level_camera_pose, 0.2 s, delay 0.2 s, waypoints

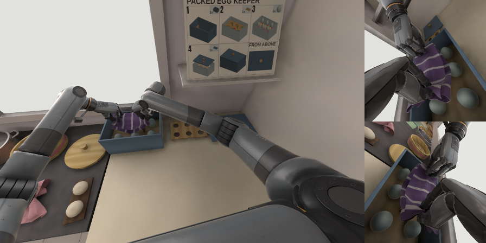R -224 498 487, -1 99 17, -99 -3 12, 2, tips 17 27 123, 23 45 123, 6 45 124, -14 43 56. L -362 496 467, -2 99 17, -92 5 -38, 0, tips 16 -33 124, 24 -50 125, 6 -50 124, -14 -43 56. Base. Camera 1457, 0 74 67, 100 0 0
R444625372499599517401497512002t500500500i500500500m500500500r500500500 L409624367498599517408505462000t500500500i500500500m500500500r500500500 B500500500

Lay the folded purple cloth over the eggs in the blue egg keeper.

R444636372499598517401497513000t501511497i500495498m500496498 L409635367498598517408505461000t502485495i500506498m500505497
